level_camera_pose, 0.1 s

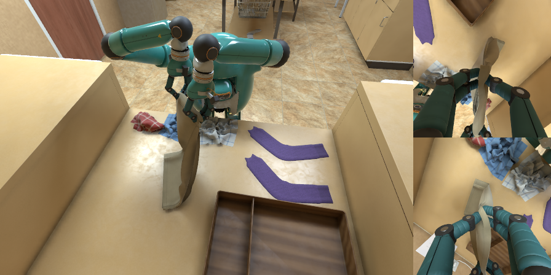R -129 515 642, -16 98 -12, 84 20 51, 0, tips 0 -8 143, 12 7 145, -12 8 145. L -56 513 516, -18 98 -12, -84 -21 -49, 2, tips 0 10 143, 12 -9 145, -12 -9 144. Base. Camera 878, -4 77 64, 100 5 0
R468629410484598488584520551000t500500500i500500500m500500500 L486628379482598488416479451002t500500500i500500500m500500500 B500500500

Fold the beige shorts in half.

R467623410480596482577527558000t500516491i500486494m500486493 L488622380478596483422472444000t500483492i500513494m500514495
